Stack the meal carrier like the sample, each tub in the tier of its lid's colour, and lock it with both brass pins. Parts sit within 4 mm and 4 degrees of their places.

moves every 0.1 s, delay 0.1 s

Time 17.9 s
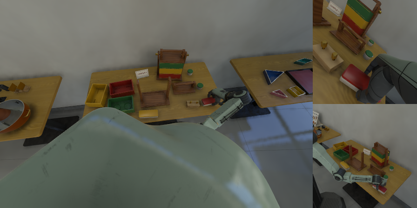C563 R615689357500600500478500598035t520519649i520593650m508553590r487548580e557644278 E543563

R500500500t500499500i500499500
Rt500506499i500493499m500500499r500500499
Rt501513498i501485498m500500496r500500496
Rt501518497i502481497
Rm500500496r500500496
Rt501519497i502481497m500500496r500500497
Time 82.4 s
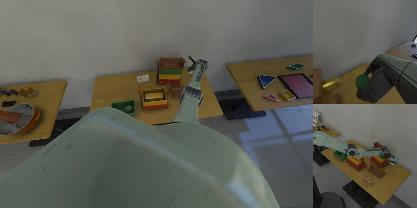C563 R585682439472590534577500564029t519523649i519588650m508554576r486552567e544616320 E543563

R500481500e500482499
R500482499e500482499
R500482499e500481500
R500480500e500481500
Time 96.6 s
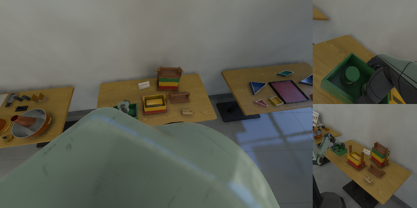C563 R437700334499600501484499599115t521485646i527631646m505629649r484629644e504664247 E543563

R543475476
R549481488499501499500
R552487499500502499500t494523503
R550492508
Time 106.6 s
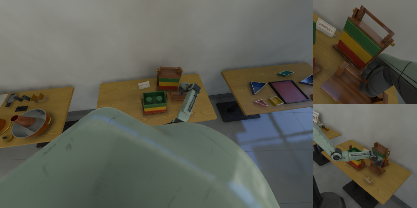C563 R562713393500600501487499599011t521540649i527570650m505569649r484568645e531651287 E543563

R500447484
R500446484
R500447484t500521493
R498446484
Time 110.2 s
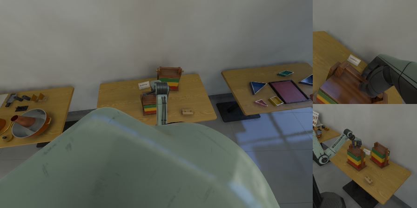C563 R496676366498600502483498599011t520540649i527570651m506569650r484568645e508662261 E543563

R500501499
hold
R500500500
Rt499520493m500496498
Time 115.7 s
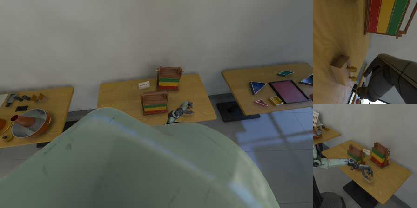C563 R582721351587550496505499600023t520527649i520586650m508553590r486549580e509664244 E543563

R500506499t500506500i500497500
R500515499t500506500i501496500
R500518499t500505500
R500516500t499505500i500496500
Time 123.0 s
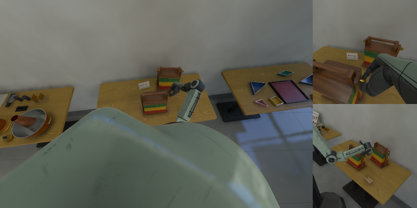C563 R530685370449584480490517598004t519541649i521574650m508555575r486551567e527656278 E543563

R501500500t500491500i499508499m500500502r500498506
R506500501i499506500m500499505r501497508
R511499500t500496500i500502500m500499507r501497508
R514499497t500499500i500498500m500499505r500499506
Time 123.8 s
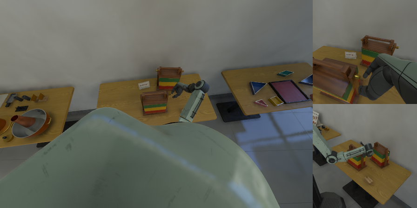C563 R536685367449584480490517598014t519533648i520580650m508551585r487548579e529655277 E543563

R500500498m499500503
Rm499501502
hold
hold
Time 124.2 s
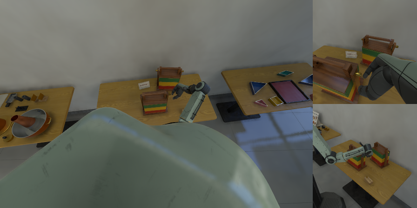C563 R536685365449584480490517598014t519533648i520580650m508551589r487548580e529656276 E543563

R497500498
R494500497
R494500498
R495500499
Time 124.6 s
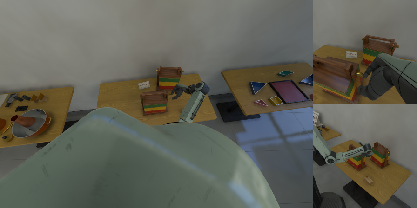C563 R535685365449584480490517598014t519533648i520580650m508552589r487548580e528656276 E543563

R496499499
R497499499
hold
hold
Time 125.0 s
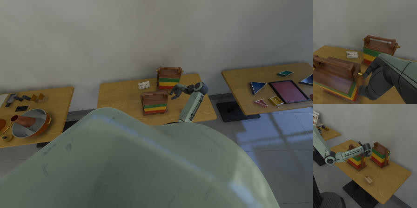C563 R533684364449584480490517598014t519533648i520580650m508552589r487548580e527657275 E543563

R505500501
R510500501
R508500501
hold
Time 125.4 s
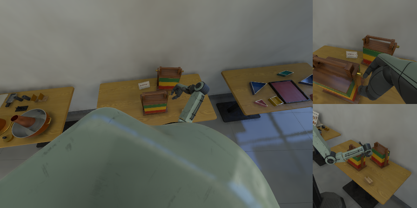C563 R535684365449584480490517598014t519533648i520580650m508552589r487548580e529656276 E543563

R501500500
hold
R499500500
R495500500
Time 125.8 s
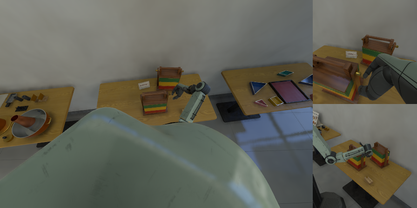C563 R536684365449584480490517598014t519533648i520580650m508552589r487548580e529656276 E543563

R492500499
R492500498
R494499499
hold
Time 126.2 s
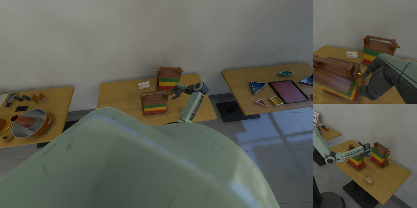C563 R534684364449584480490517598014t519533648i520580650m508552589r487548580e527657275 E543563

hold
R505501500
R510500501500499500500
R508500501
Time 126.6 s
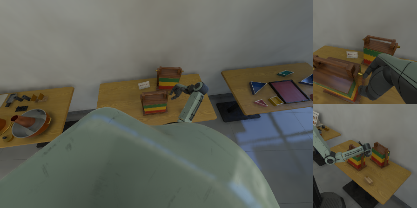C563 R534684364449584480490517598014t519533648i520580650m508552589r487548580e528657275 E543563

R504500500
R502500500
hold
R501500500t501498500i500502500
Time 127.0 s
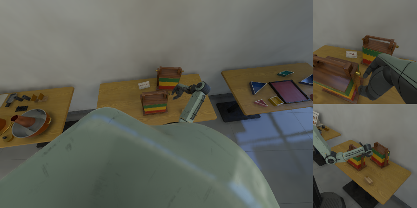C563 R536684365449584480490517598014t519533648i520580650m508552589r487548580e529656276 E543563

R510501501501500499500t500494500i499505500
R520503501502498497500i499505500
R518506498505495493500
R512511495508493489500
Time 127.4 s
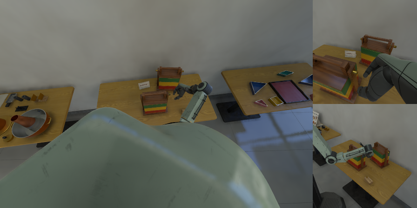C563 R541685365451585481489516598021t519528648i520584650m508552590r487548580e531655277 E543563

R509513493509492488500
R508512492510491487500
R508513493510491487500
R508513494510491487500
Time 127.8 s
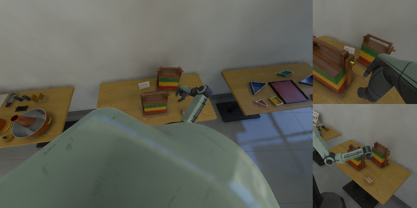C563 R547690363469594488479506598023t519527648i520585650m508552590r487548580e529657272 E543563

R507513493509491487500
R507512493509491487500
R507512493510491488500
R508513493510492488500
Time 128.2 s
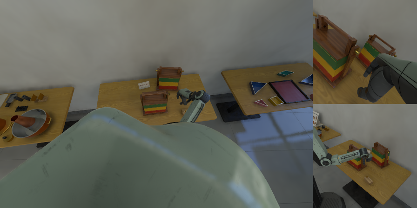C563 R551696360489599499465497594023t519527648i520585650m508552590r487548580e524660265 E543563

R508513493509492487500
R507513493509491487500
R507513493510491487500
R507513492510491487500
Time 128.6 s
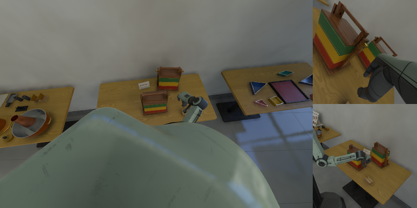C563 R555702358508599514452492587023t519527648i520585650m508552590r487548580e519662258 E543563

R508513492510491487500
R508514493510491488500
R508515493509491488500
R509514493509492487500
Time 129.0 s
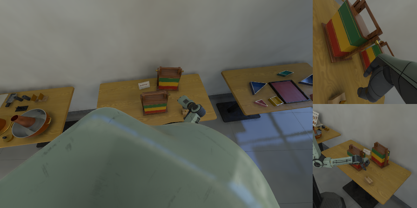C563 R559708355523592531439489578023t519527648i520585650m508552590r487548580e514663250 E543563

R509514492510492487500
R509515492510491487500
R509515493509491487500
R510516492509491487500
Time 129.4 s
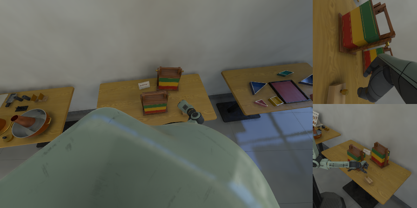C563 R563713353534582545429491569023t519527648i520585650m508552590r487548580e510664245 E543563

R510515492509492487500
R509514493509493488500
R507511495506494491500
R505508497504496494500
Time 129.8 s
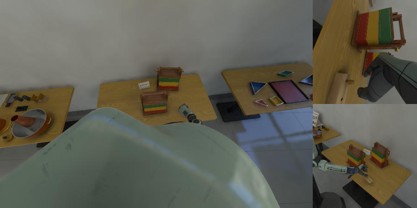C563 R568720350542565563418498557023t519527648i520585650m508552590r487548580e508664243 E543563

hold
R501501499
hold
hold
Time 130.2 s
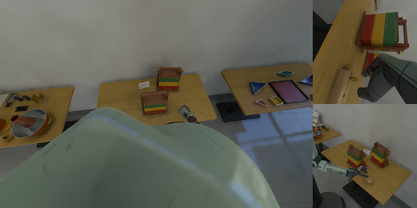C563 R569721349543561567416500554023t519527648i520585650m508552590r487548580e508664243 E543563

R500508499t500502500i500497500
R500517499500499500500t501505500i501494500
R500518499
R501514500t500504500i500494500
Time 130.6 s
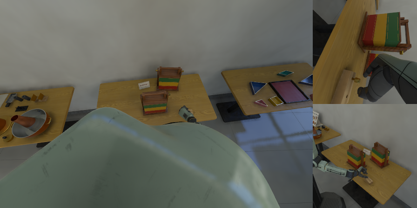C563 R570725349543561567416500554020t519529648i520583650m508552589r487548580e509664244 E543563

R500508500t500503500i500494500
R500502500t500503500i501494500
Rt500503500i501494500
Rt500503500i501494500
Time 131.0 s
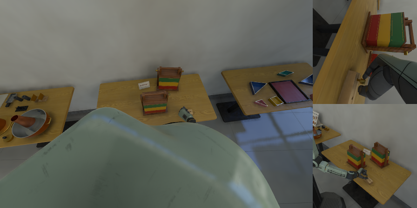C563 R570729349543561567416500554012t520533648i521576650m508552589r487548580e510664244 E543563

Rt499504500i500494500
Ri500494500
Rt500504500i500499499
Rt501503499i501495498
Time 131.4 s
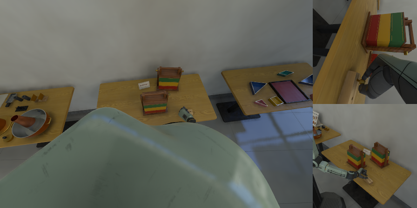C563 R570729349543561567416500554005t519537649i521570651m508552589r487548580e510664244 E543563

Rt501509497i502489496m500500497r500500497
Rt502515495i503483494m501500496r500500496
Rt502517495i503482494
Rm500500496r500500496
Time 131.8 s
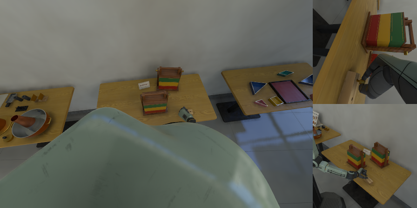C563 R570729349543561567416500554004t519537648i522568650m508552588r487548578e510664244 E543563

Rm500500496
Rm500500496r500500497
R500498500t503517495i502485494m500500496r500501497
R500491500
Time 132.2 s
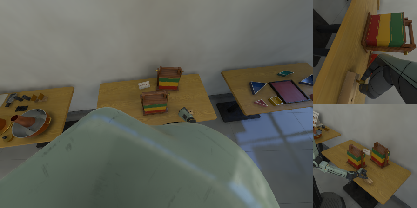C563 R570729349543561567416500554003t519538648i522567650m508553583r487548574e510664244 E543563

R500482500m500500496r500501497
R500477500
R500474500m500501497r500501497
R499466501
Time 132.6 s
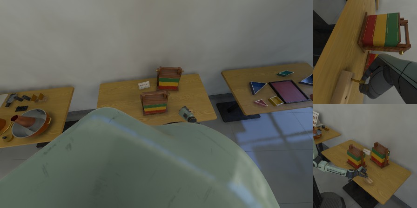C563 R570724349543561567416500554003t518538648i522567650m508553579r487549570e509664243 E543563

R497458502500500499500
R492454504500500497500t504517495m500501499r499502499
R485453507501500494500
R476456512502500491500
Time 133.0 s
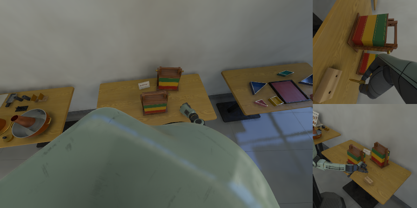C563 R568705350544560567416502554004t518538648i522567650m508554576r487551568e506664241 E543563

R470460515502500488500
R467463517502500487500
R466464517502500487500
R465467516502500487500
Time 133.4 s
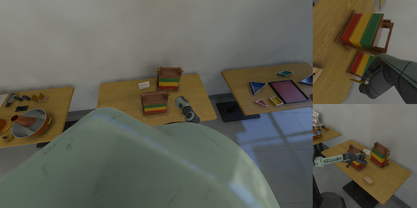C563 R556686356554551567418515555004t518538648i522567650m508555576r486552567e503663235 E543563

R466470515502499487500
R466474514502499488500
R465478512502500488500t505518495
R464481510502500488500
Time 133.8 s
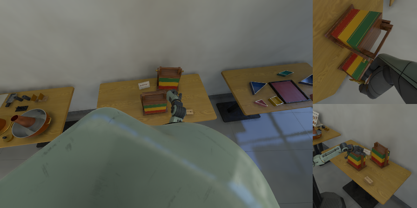C563 R541672363563538568422530555004t518538648i522567650m508555576r486552567e505663232 E543563

R465484508502499489500
R465487507502499489500
R463490506501500489500
R461492505501500489500
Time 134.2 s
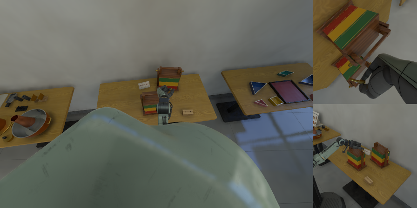C563 R526664367568524569429542556004t519538648i522567650m508555576r486552567e508663232 E543563

R460494504502499489500
R459497503502499489500
R458499502501500489500
R455500501501500488500
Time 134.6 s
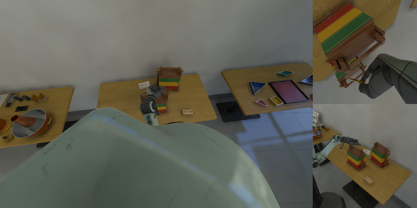C563 R508661369571511569437552557004t519538648i522567650m508555576r486552567e510664237 E543563

R451500501501500487500
R450501501501500487500
R449501501502499487500
R448502501502499486500
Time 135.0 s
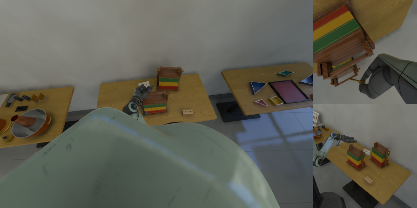C563 R486660369572495569448562559004t519538648i522567650m508555576r486552567e506664246 E543563

R448503500501500486500
R450508498501500485500
R453516495502500483500
R461525492502500483500
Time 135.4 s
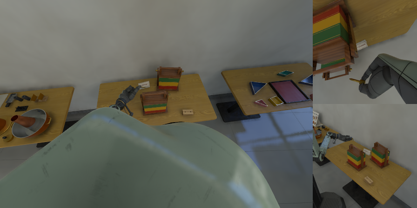C563 R463662369569477569463571560004t519538648i522567650m508555576r486552567e494662256 E543563

R471531489502500484500
R480536487501500485500
R488539485501500486500
R495539485501499488500
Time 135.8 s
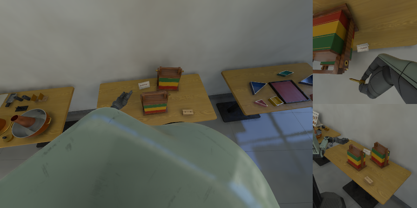C563 R450672365563460567481575563004t519538648i522567650m508555576r486552567e485659260 E543563

R498531488500499491500
R501521492500500495500
R501511496500500498500
hold
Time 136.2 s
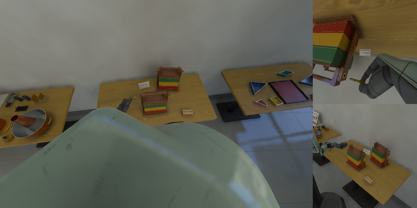C563 R447687359554449566494576564004t519538648i522567650m508555576r486552567e481658260 E543563

hold
hold
R505500501t506517495i503485495
R510500502
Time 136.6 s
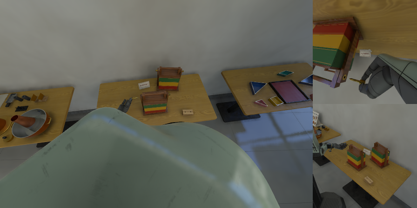C563 R447688359554448567494577564004t519538648i522567650m508555576r486552567e480658261 E543563

R511500502
R510500501
R509500501
R509500501
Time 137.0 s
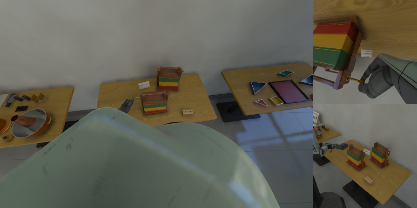C563 R451688359554449567494577564004t521539648i523568651m508555576r486552567e484659259 E543563

R511500501
R513500501
R515500502
R516500502
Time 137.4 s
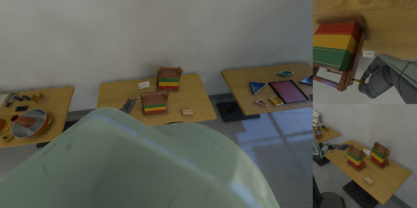C563 R456688360554449567494577564004t521539648i523568651m508555576r486552567e488661258 E543563

R514500502
R511500501
R506500500
hold
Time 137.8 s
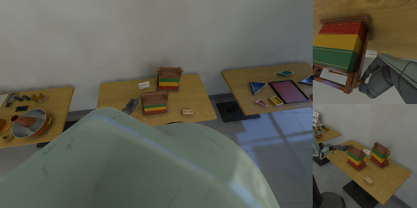C563 R462688361554449567494577564004t521539648i523568651m508555576r486552567e492662255 E543563

hold
Rt502509498i501492497
Rt500501500i500499500
R499500500t500499500i500501500
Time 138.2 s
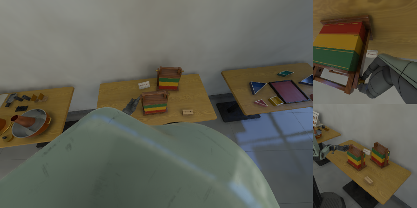C563 R463688361554449567494577564004t521538648i523568651m508555576r486552567e492662255 E543563

hold
Rt500499500i500500499
Ri500501500
Rt500495500i499505500m500500501r500500501
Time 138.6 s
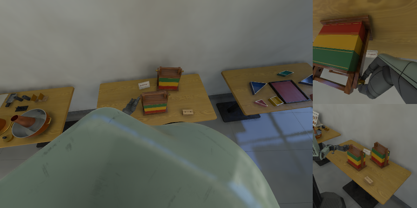C563 R462688361554449567494577564007t521536649i523570650m508555576r486552567e492662255 E543563

R499499500t500492500i498512500m500499506r500498505
R494499499t499494500i498509499m500500506r500499506
R488499498t499498500m500499505r500499506
R487496495t499501500m500497506r501499506
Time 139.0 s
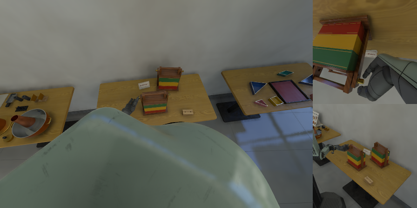C563 R461688361554449567494577564017t520530649i521579650m508554581r486551571e491661256 E543563

R489493491t499502500m500498506r501499505
R494491489t500502500m500500506r501498505
R499490491t500502500m500500503
R501494495m500501502r500499502
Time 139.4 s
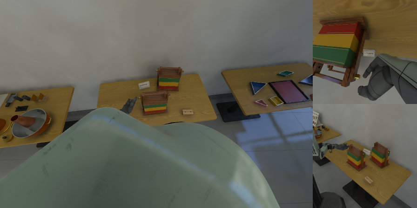C563 R457685357554449567494577564016t519531649i521580650m508552587r487549578e490661255 E543563

R501498498
hold
hold
R504500500
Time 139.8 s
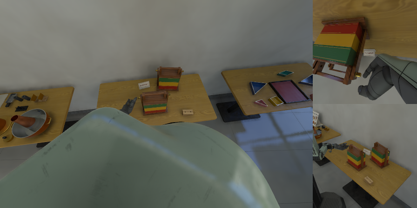C563 R457684356554449567494577564015t519533649i521580650m508553589r487548580e491662254 E543563

R507499499
R507499499
R505500500
R503499501
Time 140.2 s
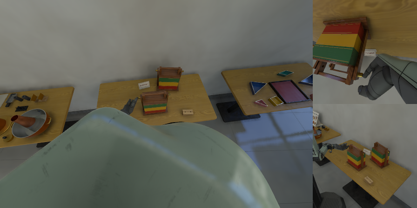C563 R459684356554449567494577564015t519533649i521580650m508553589r487548580e493662253 E543563

R503499501
Ri500499500
hold
Ri500499501
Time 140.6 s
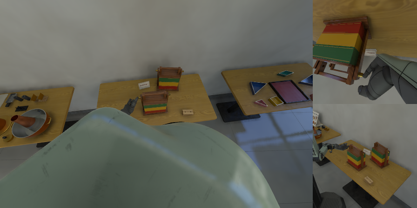C563 R460683356554449567494577564015t519533649i520580650m508553589r487548580e494662253 E543563

R501500500
hold
R496500499i500499500
R491500499
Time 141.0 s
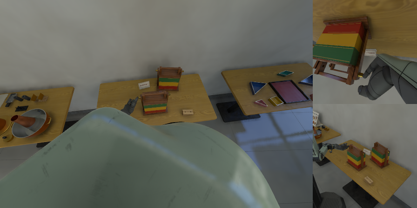C563 R460683356554449567494577564015t519533649i520580651m508553589r487548580e494662253 E543563

R491499499
hold
hold
Ri500500499
